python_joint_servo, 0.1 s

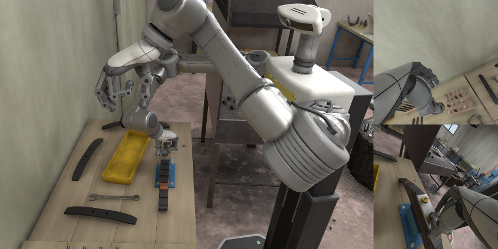R joints 74 47 -92 91 -77 98 30, 469 -199 149, 0 0 -100, -88 -47 0, 11, tips 17 31 122, 18 71 124, 7 47 80, -11 44 71. L joints 96 70 -51 111 85 -97 62, 621 234 623, 0 0 -100, -100 0 0, 49, tips 13 -18 134, 25 -83 135, 6 -83 135, -11 -44 71. Torso joints 814. Base. Camera 624 850 939, -19 -83 -52, -98 19 5
right.servo_j([1.300, 0.816, -1.603, 1.593, -1.337, 1.705, 0.522])
right.gripper.move(0.011)
right.move_thumb(0.017, 0.031, 0.122)
right.move_index(0.018, 0.071, 0.124)
right.move_middle(0.007, 0.047, 0.080)
right.move_ring(-0.011, 0.044, 0.071)
left.servo_j([1.682, 1.222, -0.894, 1.942, 1.485, -1.695, 1.087])
left.gripper.move(0.049)
left.move_thumb(0.013, -0.018, 0.134)
left.move_index(0.025, -0.083, 0.135)
left.move_middle(0.006, -0.083, 0.135)
left.move_ring(-0.011, -0.044, 0.071)
torso.move(0.814)
base.move(0.000, 0.000, 0.000)

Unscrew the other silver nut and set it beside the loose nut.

right.servo_j([1.215, 0.901, -1.532, 1.550, -1.171, 1.573, 0.845])
right.gripper.move(0.012)
right.move_thumb(0.016, 0.031, 0.122)
right.move_index(0.018, 0.070, 0.123)
right.move_middle(0.007, 0.047, 0.081)
left.move_index(0.026, -0.083, 0.136)
left.move_middle(0.006, -0.084, 0.135)
left.move_ring(-0.011, -0.044, 0.072)
